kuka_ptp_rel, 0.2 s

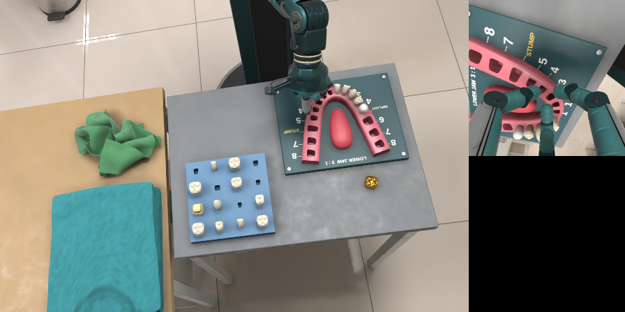R joints -31 -16 114 -23 -66 -137, 321 108 90, -1 6 -100, -99 13 2, 21, tips 0 -19 153, 16 9 153, -16 9 152. Torso joints 824. Base. Camera 868 64 1110, -36 -13 -92, -3 99 -12

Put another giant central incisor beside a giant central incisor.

PTP_REL {A1 12.98, A2 3.61, A3 -2.47, A4 0.78, A5 -3.04, A6 2.00}
GRIP(21.9)
SET_thumb({thumb_x 0.0, thumb_y -1.0, thumb_z 0.0})
